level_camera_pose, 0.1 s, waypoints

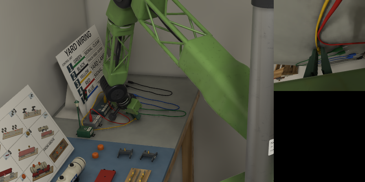R -58 942 1680, 33 84 44, -80 0 60, 10. Base. Camera 945, -3 44 90, 100 7 0
R485735670533584544420500560010 B500500500

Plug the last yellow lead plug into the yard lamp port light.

R483728670533583544420500560000 B500500499
